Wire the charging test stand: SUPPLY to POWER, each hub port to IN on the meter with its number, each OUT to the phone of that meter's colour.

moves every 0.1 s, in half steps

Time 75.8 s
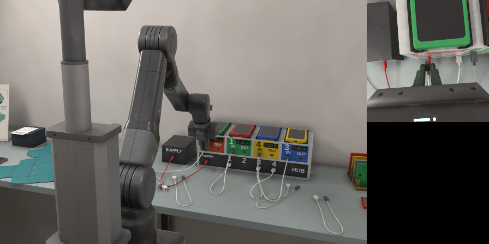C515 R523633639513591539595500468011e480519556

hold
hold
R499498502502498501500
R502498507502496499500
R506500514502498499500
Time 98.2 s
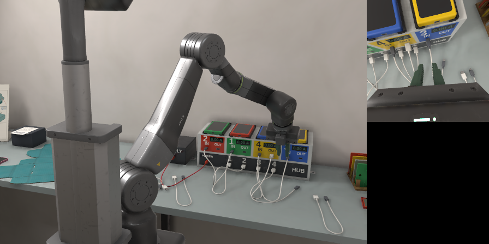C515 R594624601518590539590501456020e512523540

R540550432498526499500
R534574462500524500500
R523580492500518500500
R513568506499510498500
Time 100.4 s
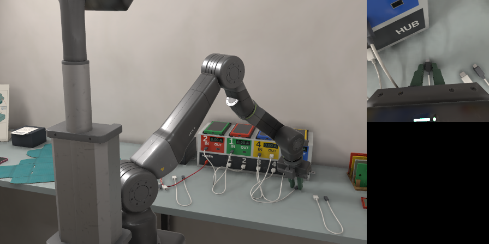C515 R608655595527590533578500437020e528539549

R496498499500500500500
hold
hold
hold
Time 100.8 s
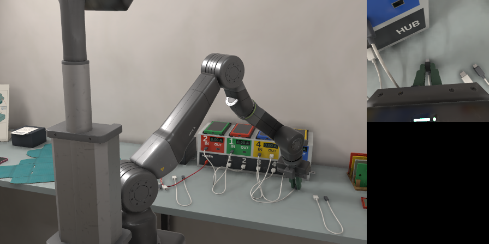C515 R607655595527590533578500437011e528539549

R499490498
R497476497500498500500
R495452496500496500500
R494428498500492500500
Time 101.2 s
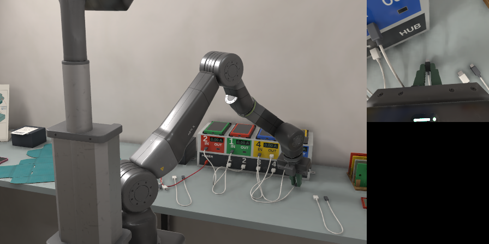C515 R607650595526591533579500438011e526536548

R494408507500486500500
R496398520500482500500
R496398534500476500500
R498404549500472500500
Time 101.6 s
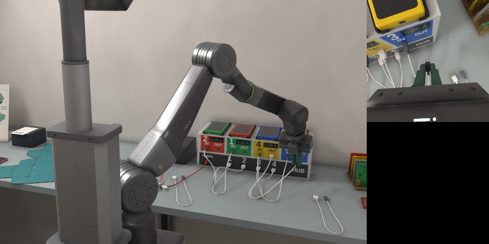C515 R607629599522591536586500450011e520529544

R500418552500472500500
R500438544500476500500
R500462535502482501500
R502490530502488499500
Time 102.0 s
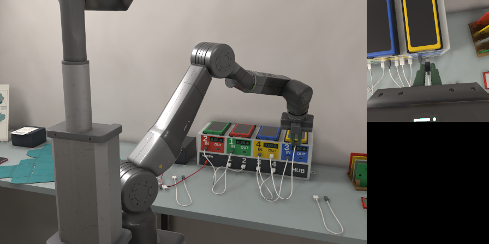C515 R607616609515591540594500466011e520531546

R503504520501494498500
R502504509
hold
hold
hold
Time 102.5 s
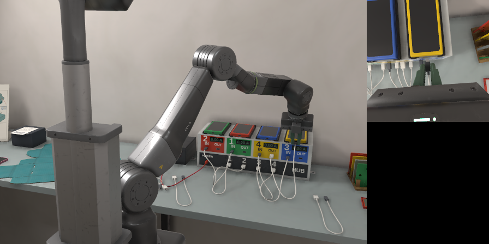C515 R608617612514591540595499468011e522532547

hold
R497496503
R500496508502498501500
R501498517
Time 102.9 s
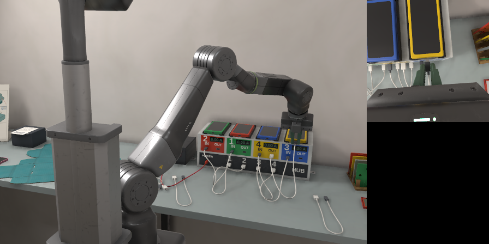C515 R608617613513590541595500469011e522533548

R506498523
R505498524
R505498526
R506498523
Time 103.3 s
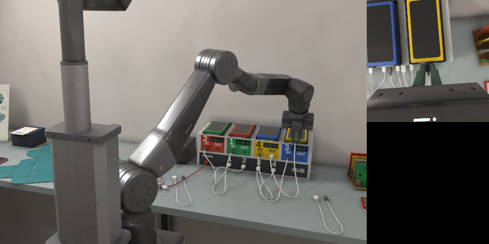C515 R609617615512591539595501469011e524536550

R505498520
R502498509
R497498497
R495498494
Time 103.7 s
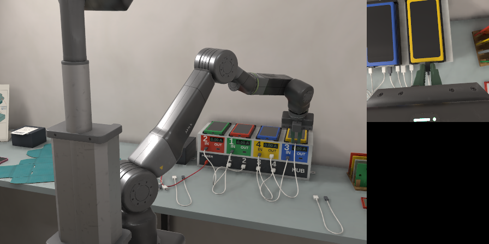C515 R609617615513590541595500469011e523535550

hold
hold
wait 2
R497496495
R495496494
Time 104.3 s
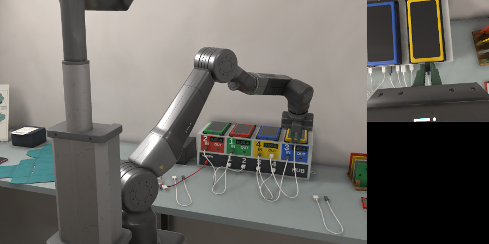C515 R609617615513590541595500469011e523534549

R497496495
hold
hold
R497496495500500500510
R497496495500500500508
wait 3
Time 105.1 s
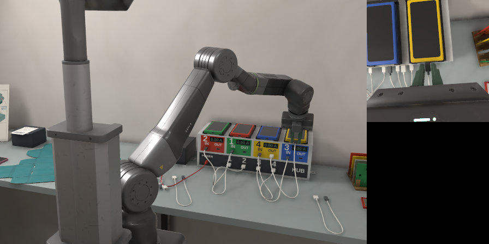C515 R609616615513590541595500469019e522534549

R497498497
R493494494
R490484483
R488472461
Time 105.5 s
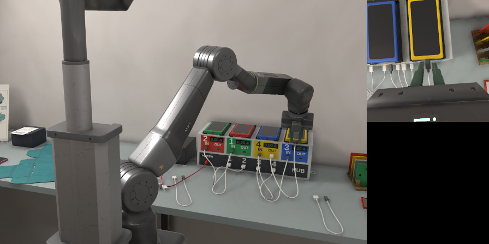C515 R608615613513590541595500469019e522532547

R487462436500498500500
R495470415500494500500
R509490403500492500500
R526518401498492499500
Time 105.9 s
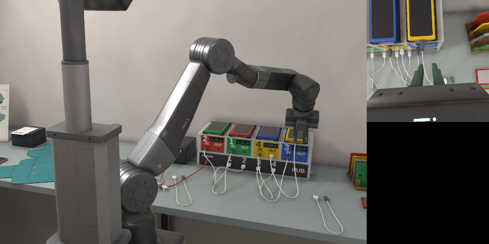C515 R608610596512590542596500472019e519526538

R539538409498492499500
R543552415499492502500
R547556418500492500500
R545560422498492499500
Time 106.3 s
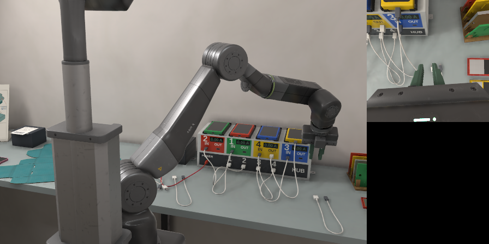C515 R617621577509590542598500478019e529530531

R543568429498492499500
R536576448500492500500
R524582474500492500500
R512574493
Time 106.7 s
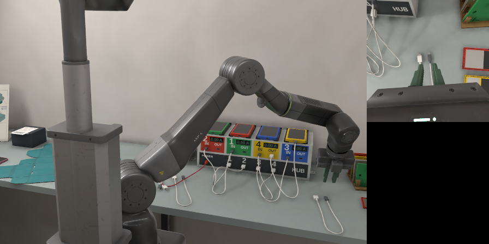C515 R626637566506591542599500485019e540540528

R505554506498498499500
R500528506
R497508503
R496500499501500498500
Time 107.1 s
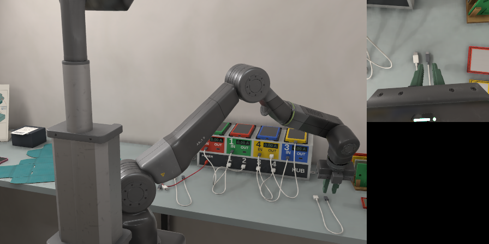C515 R626645567506591541599500486019e543544530

hold
R498498499
hold
hold
R499498502
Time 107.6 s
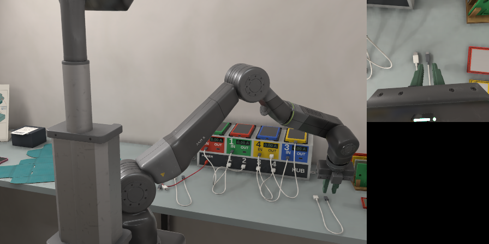C515 R627645567506591542599500486019e543544530

hold
hold
hold
R498508506
R499518512502498501500
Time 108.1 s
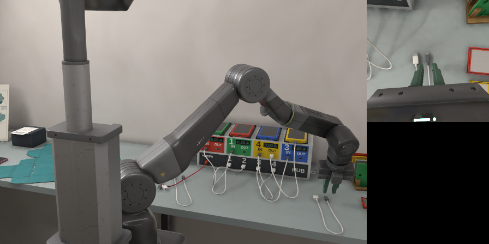C515 R627646568506591542599500486019e544545531

R499530516
R501534519
R499532518
R500522515
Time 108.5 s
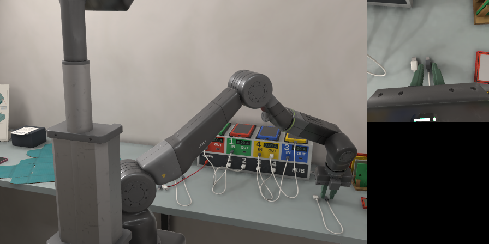C515 R627653571505590542599500487019e546549533

hold
R498500501
hold
R498498499
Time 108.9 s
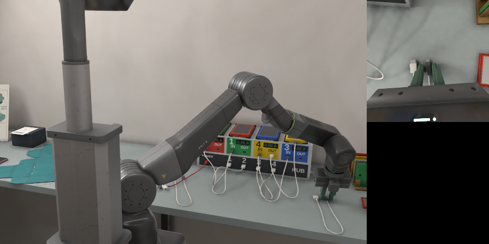C515 R627655573505590542599500487019e547550534

R498498499500500500481
hold
hold
hold
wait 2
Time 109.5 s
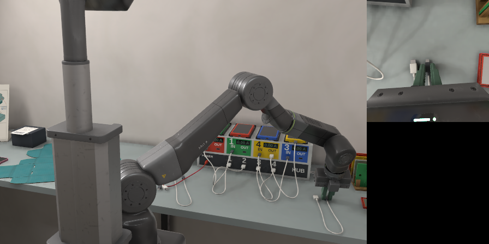C515 R627655573505590542599500487011e547551534

R497496495
R498488487
R495476476
R489456457500502500500
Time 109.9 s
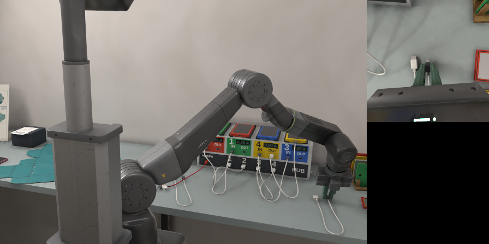C515 R627652569505590542599500487011e546549532

R485440444
R477422441500502500500
R466414451500504500500
R452412480500506500500
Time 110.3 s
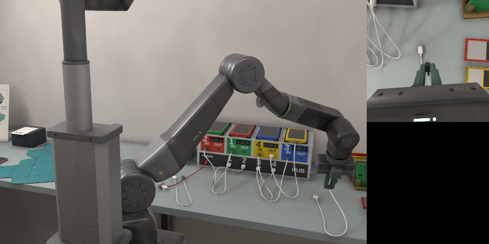C515 R621635558507590542599500484011e538536525

R440418514500508500500
R436434548498508501500
R435452573499506502500
R440468587500506500500
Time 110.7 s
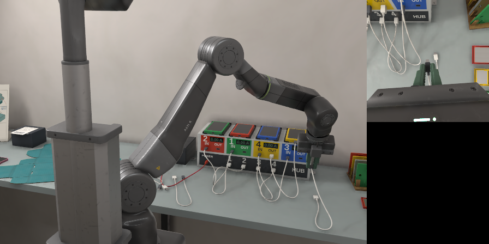C515 R609623568509591541598500479011e524525527

R442476592500506500500
R444480594500504500500
R446482595500504500500
R446482595502506501500
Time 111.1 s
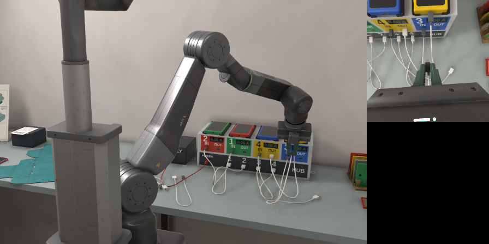C515 R598619588510591540597500475011e514522534

R446480595502506499500
R444482592500506500500
R447482589500506500500
R455486578
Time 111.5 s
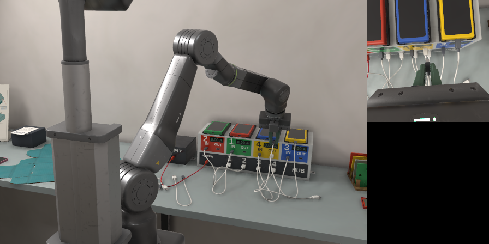C515 R585615611513591540595500470011e507521542

R463492564502502501500
R479504544502502501500
R494514529
R498510514
